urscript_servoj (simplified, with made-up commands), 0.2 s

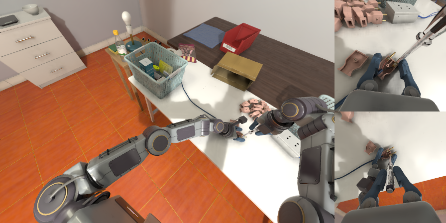R joints 119 -3 -6 35 -38 -78 -121, 553 -175 128, 6 0 -100, -37 -93 -3, 12. L joints 89 -17 48 31 -5 -19 119, 568 -168 15, 42 -78 -47, -88 -48 0, 38. Torso joints 253. Base. Camera 215 37 559, 42 28 -87, 55 -83 0
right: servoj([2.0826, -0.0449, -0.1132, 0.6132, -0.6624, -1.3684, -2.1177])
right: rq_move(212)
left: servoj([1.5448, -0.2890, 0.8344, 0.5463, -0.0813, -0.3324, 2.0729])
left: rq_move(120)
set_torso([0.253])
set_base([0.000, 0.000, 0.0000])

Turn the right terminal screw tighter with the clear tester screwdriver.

right: servoj([2.0716, -0.0466, -0.1196, 0.6101, -0.6697, -1.3578, -2.1288])
right: rq_move(255)
left: servoj([1.5423, -0.2905, 0.8336, 0.5433, -0.0807, -0.3327, 2.0720])
left: rq_move(147)
set_base([0.000, 0.000, -0.0001])
